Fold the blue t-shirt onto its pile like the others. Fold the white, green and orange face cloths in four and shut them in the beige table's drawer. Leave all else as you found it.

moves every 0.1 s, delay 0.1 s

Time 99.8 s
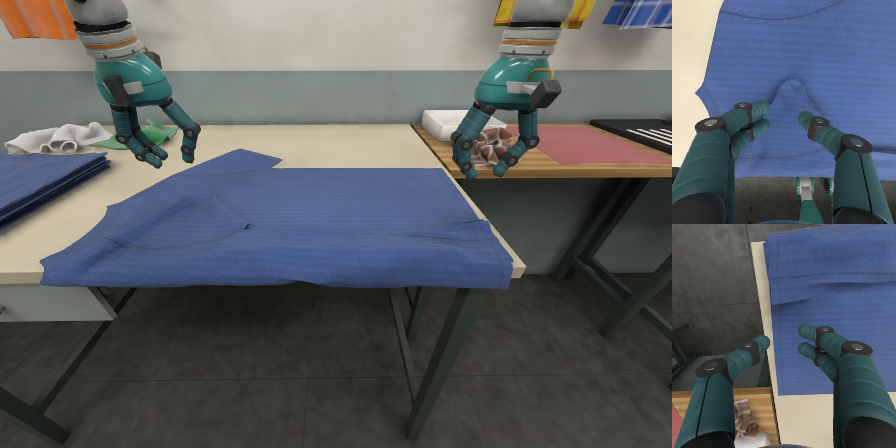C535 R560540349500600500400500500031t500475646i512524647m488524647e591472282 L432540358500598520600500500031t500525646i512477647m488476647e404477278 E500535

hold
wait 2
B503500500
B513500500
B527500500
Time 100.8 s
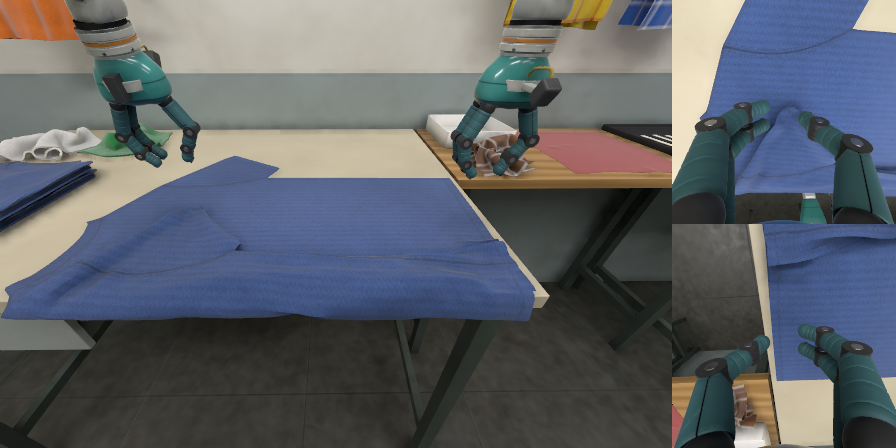C535 R560540349500600500400500500031t500475646i512524647m488524647e591472282 L432540358500598520600500500031t500525646i512477647m488476647e404477278 E500535

B559499501
R500500500 B555500501
B548500500
B537500500
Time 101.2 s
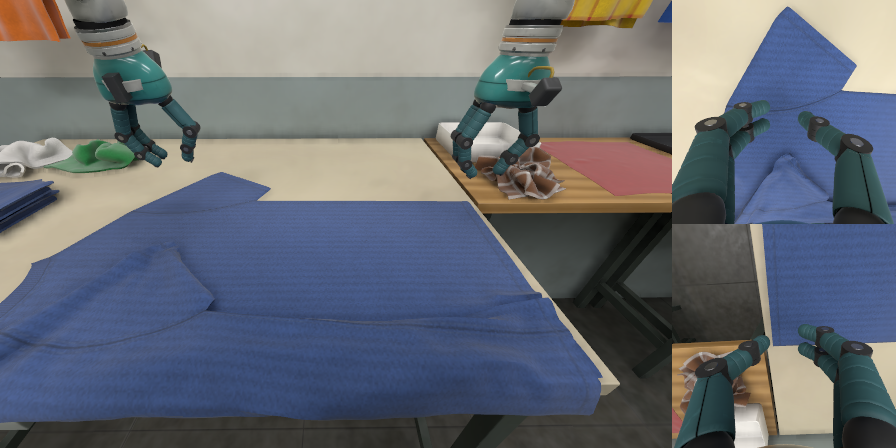C536 R560540349500600500400500500031t500475646i512524647m488524647e591472282 L432540358500598520600500500031t500525646i512477647m488476647e404477277 E500535

B524499500
B511499501
hold
B500500500
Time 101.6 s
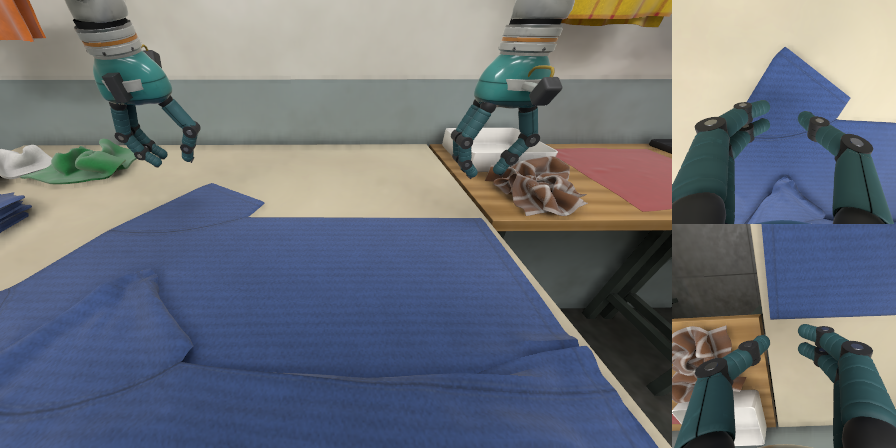C536 R560540349500600499400500500031t500475646i512524647m488524647e591472281 L432540358500598519600500500031t500525646i512477647m488476647e404477277 E500535

B501501500
B503500500
B505500500
B506500500
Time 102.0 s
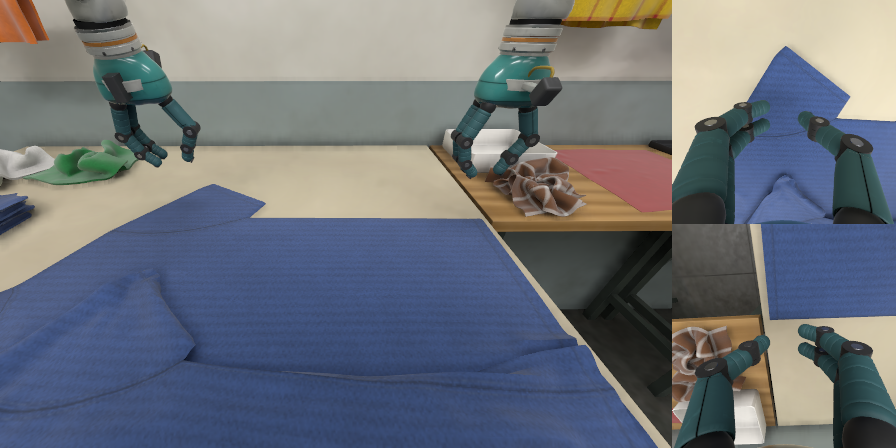C535 R560540349500600500400500500031t500475646i512524647m488524647e591472282 L432540358500598520600500500031t500525646i512477647m488476647e405477278 E500535

B506500500
B506500500
B507500500
B508500500
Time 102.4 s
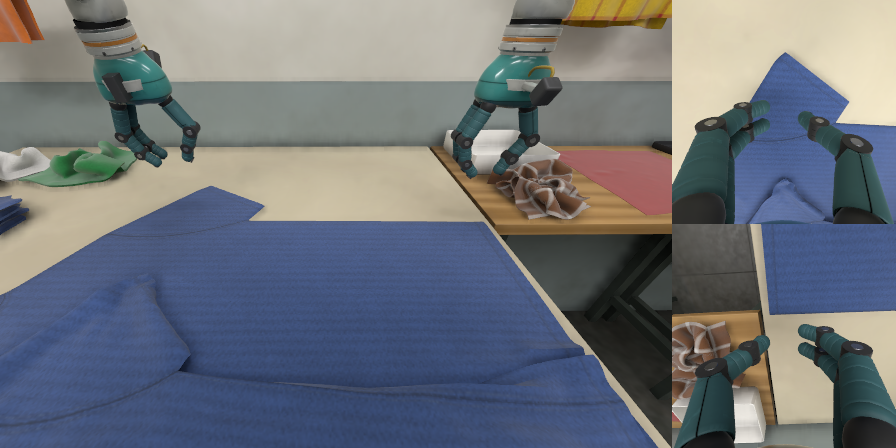C535 R560540349500600500400500500031t500475646i512524647m488524647e591472282 L432540358500598520600500500031t500525646i512477647m488476647e404477278 E500535

L500500500 B509500500
B509500500
B509500500
B509500500
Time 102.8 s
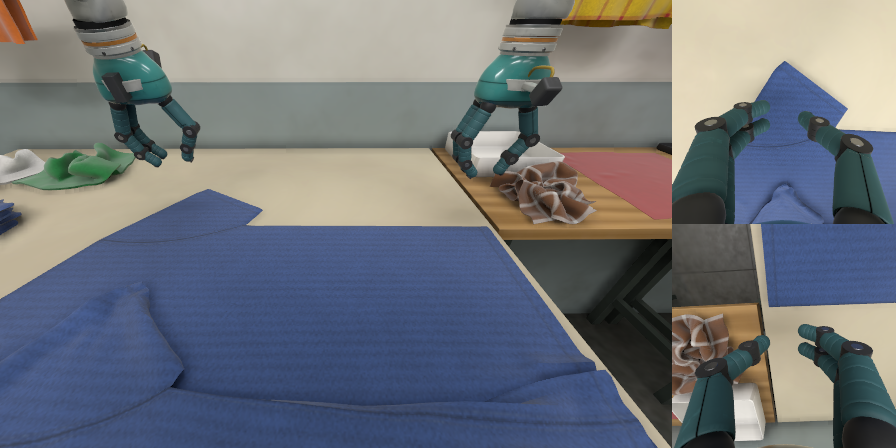C535 R560540349500600500400500500031t500475646i512524647m488524647e591472282 L432540358500598520600500500031t500525646i512477647m488476647e404477278 E500535

B510499500
B511499500
B511500500
B510500500
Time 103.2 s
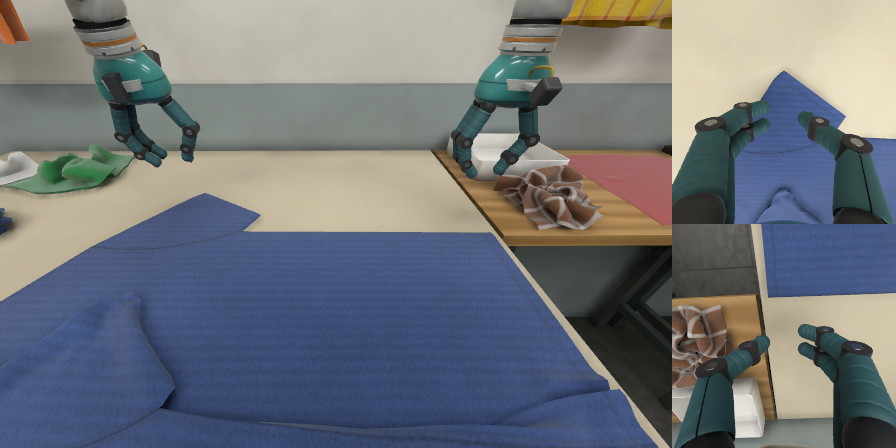C535 R560540349500600500400500500031t500475646i512524647m488524647e591472282 L432540358500598520600500500031t500525646i512477647m488476647e404477278 E500535

B510500501
B511500501
B511500500
B510500500
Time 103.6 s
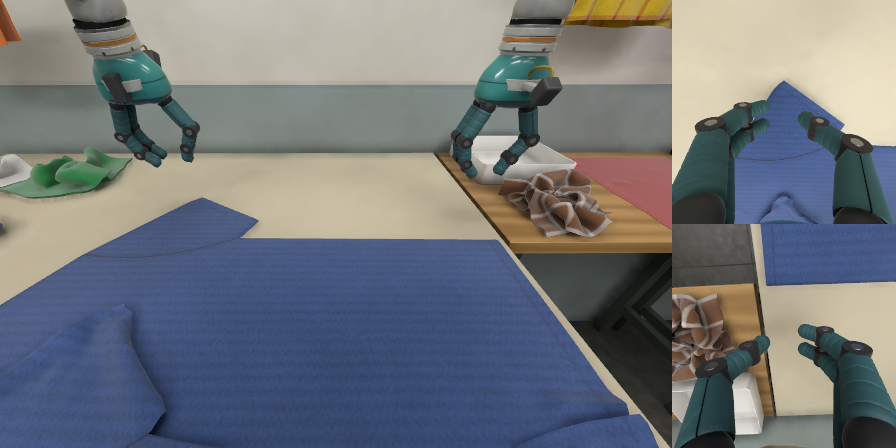C535 R560540349500600500400500500031t500475646i512524647m488524647e591472282 L432540358500598520600500500031t500525646i512477647m488476647e404477278 E500535

B509500500
B509500500
B509500500
B509500500
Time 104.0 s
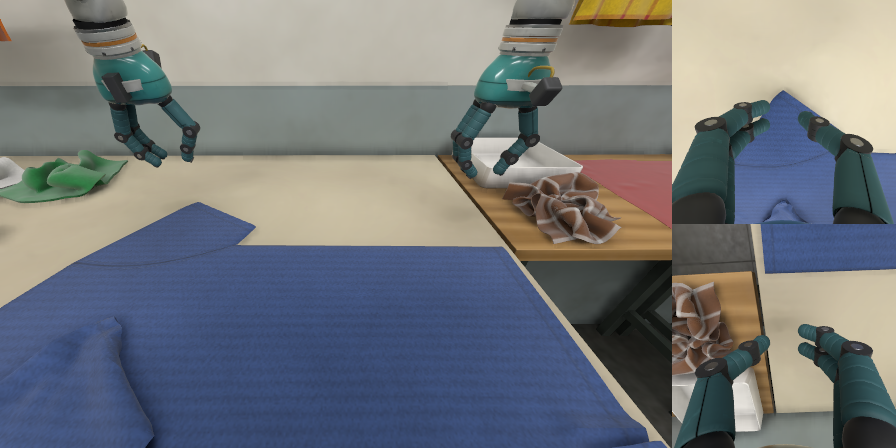C535 R560540349500600500400500500031t500475646i512524647m488524647e591472282 L432540358500598520600500500031t500525646i512477647m488476647e404477278 E500535

B508500500
B507500500
B506500500
B506500500
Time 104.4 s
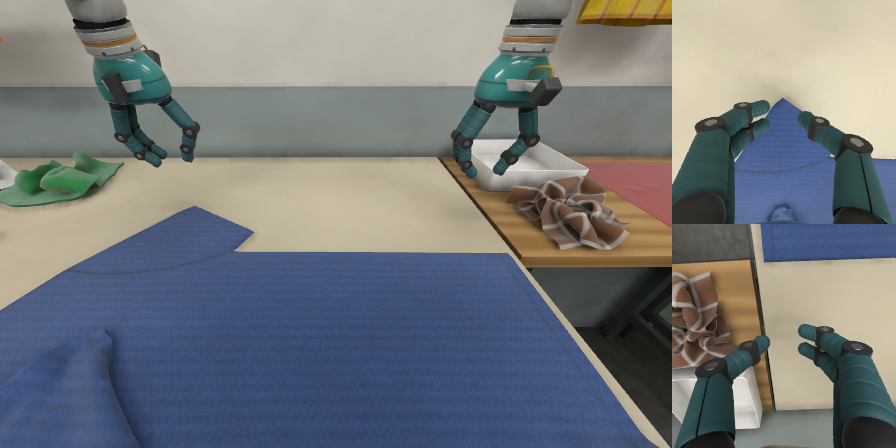C535 R560540349500600500400500500031t500475646i512524647m488524647e591472282 L432540358500598520600500500031t500525646i512477647m488476647e404477278 E500535

B505500500
B504500500
B503500500
hold
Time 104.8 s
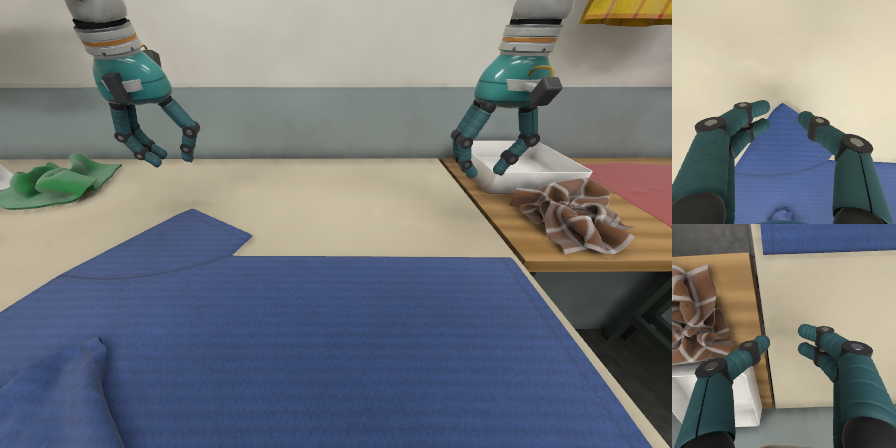C535 R560540349500600500400500500031t500475646i512524647m488524647e591472282 L432540358500598520600500500031t500525646i512477647m488476647e404477278 E500535

B501499500
hold
hold
hold
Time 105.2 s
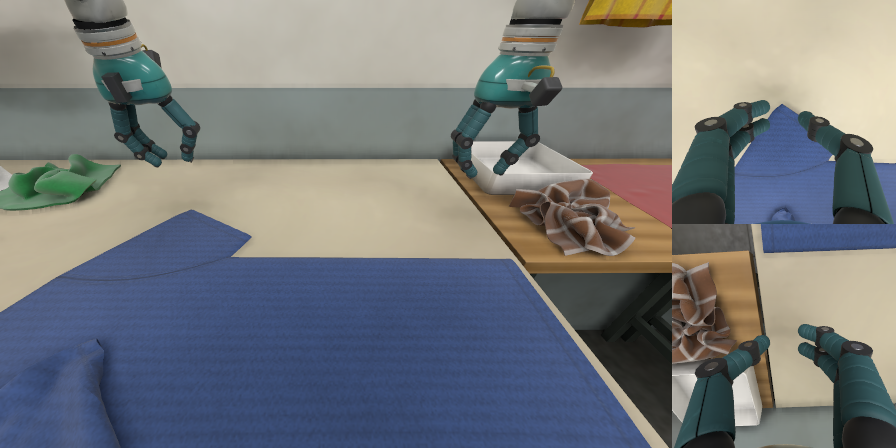C535 R560540349500600500400500500031t500475646i512524647m488524647e591472282 L432540358500598520600500500031t500525646i512477647m488476647e404477278 E500535

hold
hold
hold
hold
hold
